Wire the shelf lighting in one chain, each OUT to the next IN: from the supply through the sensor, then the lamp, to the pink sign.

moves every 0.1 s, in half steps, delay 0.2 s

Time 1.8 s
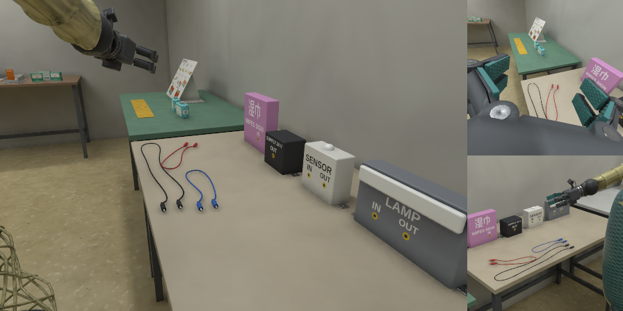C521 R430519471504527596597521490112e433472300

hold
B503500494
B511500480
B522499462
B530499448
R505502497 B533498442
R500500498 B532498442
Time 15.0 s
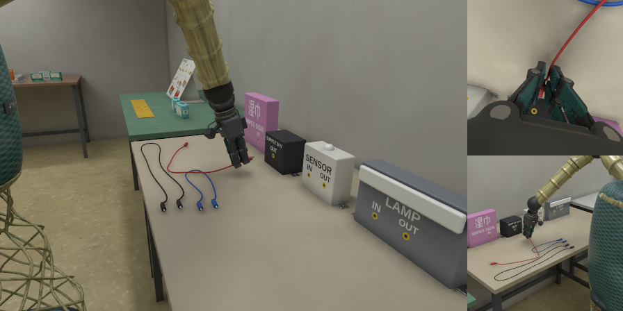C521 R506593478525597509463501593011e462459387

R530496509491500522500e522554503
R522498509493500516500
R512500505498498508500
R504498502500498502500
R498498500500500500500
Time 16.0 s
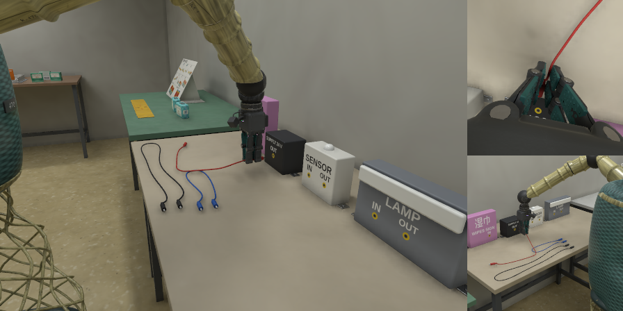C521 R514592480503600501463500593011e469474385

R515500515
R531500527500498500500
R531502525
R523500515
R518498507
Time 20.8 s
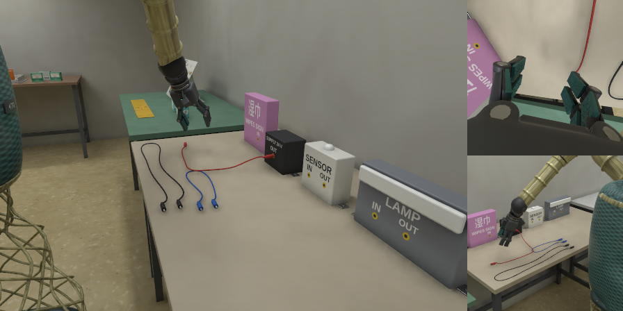C521 R465578529525592531403522513075e447446418

R448542546465482528500e529612557
R454548540473490523500e517598557
R467548528483496513500e504566548
R483528513
hold
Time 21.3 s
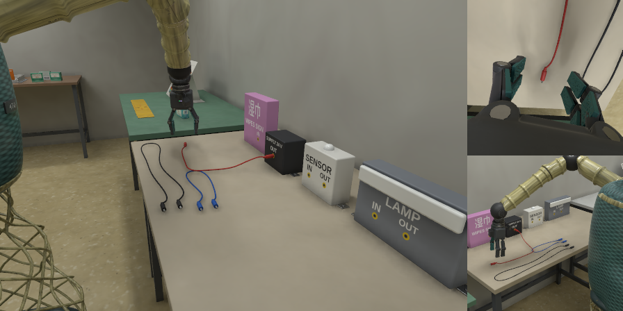C521 R452588540501600506400501492075e456472430

R500500498500500500500
hold
hold
R504516500500496498465
R510534498500494498500
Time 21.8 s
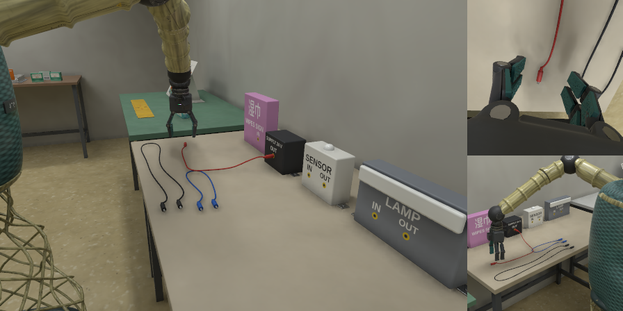C521 R451591541499600504400500491075e456476434

R510544498500492500500
R508540500500492500500e510534502
R504530500e506524502
R500522498
R498514500
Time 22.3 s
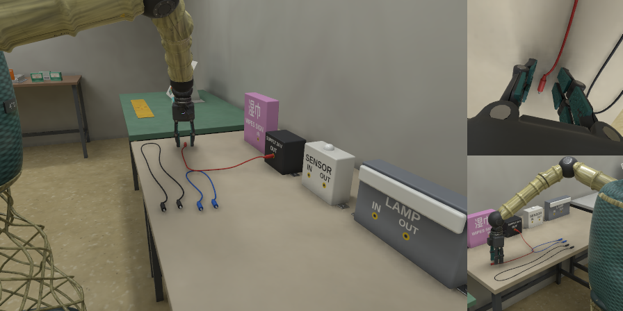C521 R453600541500600504401500486040e457481435

R500506500
R500504500500500500490
R500504500500500500460
hold
R500504500502500500500
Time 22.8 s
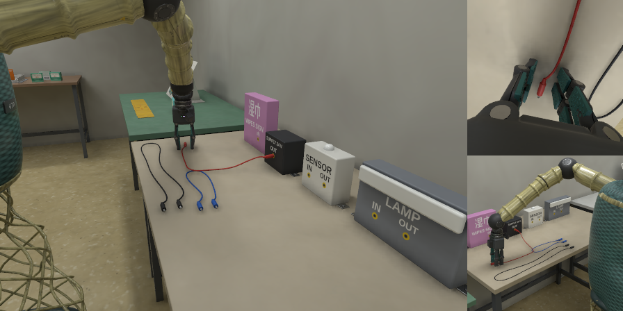C521 R453602541500600504401500485031e457483436

R500502500
hold
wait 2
R509480488502500498500
R519456473506500494500
R534440452519506485500e507424430
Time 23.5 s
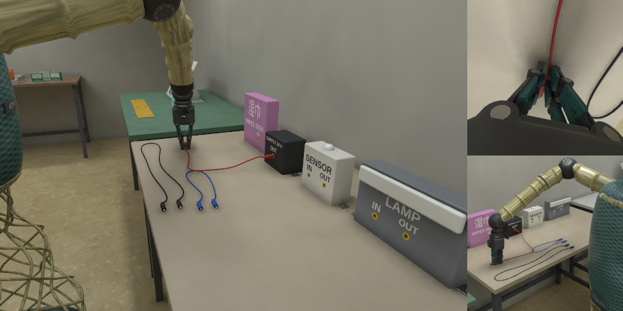C521 R453602541499600504401500485010e457483436

R541444434529514477500e500402414
R541454430533522478500e485394425
R539466432531528479500e470400447
R543474428529534483500e478424447
R548480420527538489500e501460426
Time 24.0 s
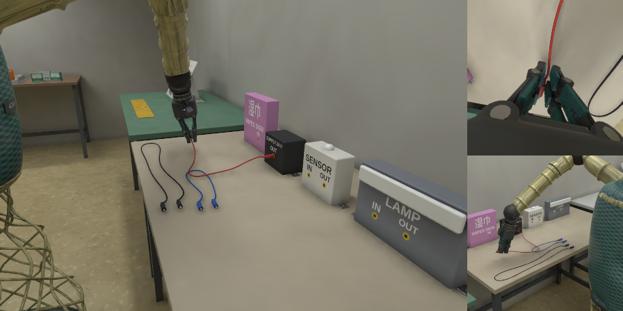C521 R462589528515596523401517497010e457462419

R556482409522542495500e518486407
R563486399516546501500
R565490395512546507500
R565494395510546508500
R567500395510544508500e517516399
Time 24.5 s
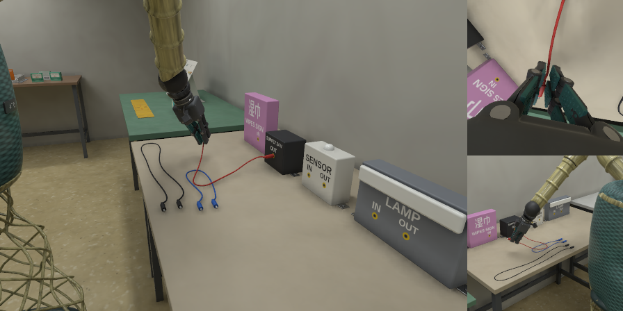C521 R475584505534588534409521536010e457451398

R571502395510544508500
R573506397508544508500
R575506401508544510500
R577510403503544516500e501516430
R579514404497542524500e503520442
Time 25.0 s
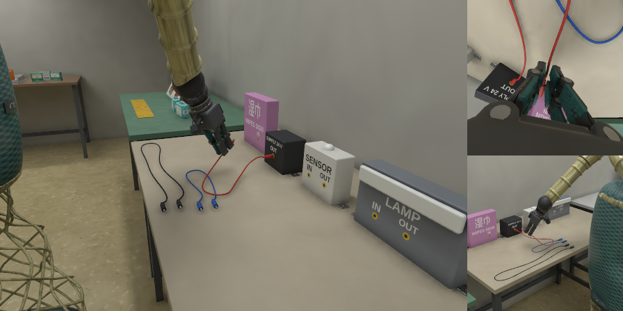C521 R494584476540588527431509571010e461455371

R582516408491536532500e510534452
R584518416484526537500e518550461
R583520428482516539500e525568473
R585522442484508535500e529576489
R578520456489502526500
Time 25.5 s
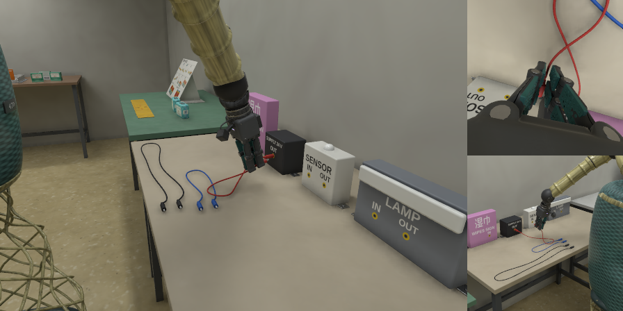C521 R515587451524596511458500591010e463463355

R563516475493500514500
R543510490
R518504499498500500500
hold
hold
